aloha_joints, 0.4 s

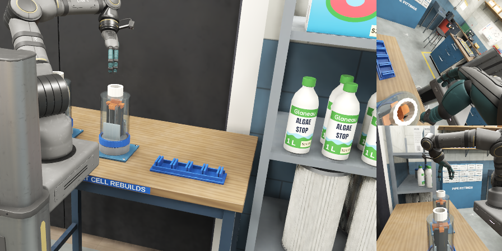R joints 123 -48 92 87 16 111 119, 384 -48 318, -1 0 -100, -91 -42 1, 67, tips 13 -1 104, 18 79 106, 3 79 105. Torso joints 584. Base. Camera -861 -577 657, 91 19 -37, 24 -97 8
[2.153, -0.834, 1.601, 1.526, 0.272, 1.931, 2.070, 0.83, 0.013, -0.001, 0.104, 0.018, 0.079, 0.106, 0.003, 0.079, 0.105, 0.584, 0.000, 0.000, 0.000]

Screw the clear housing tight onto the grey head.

done
